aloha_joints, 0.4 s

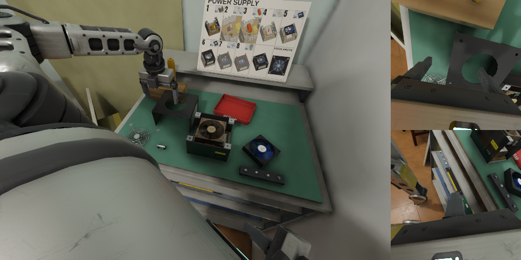R joints -28 9 -17 131 -136 74 -97, 232 -13 29, 17 76 -63, 86 20 47, 0. L joints 97 89 -112 100 -93 76 -140, 353 486 109, 0 0 -100, 49 -87 0, 108. Torso joints 478. Base. Head 44 51. Camera 95 53 506, 45 44 -78, 69 -72 0
[1.701, 1.555, -1.948, 1.744, -1.616, 1.325, -2.437, 0.99, -0.496, 0.163, -0.294, 2.288, -2.382, 1.293, -1.699, 0.00, 0.478, 0.000, 0.000, 0.000, 0.766, 0.889]

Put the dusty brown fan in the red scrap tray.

[1.722, 1.531, -1.888, 1.860, -1.617, 1.409, -2.299, 0.99, -0.496, 0.163, -0.294, 2.288, -2.381, 1.293, -1.699, 0.00, 0.478, 0.000, 0.000, 0.000, 0.764, 0.888]
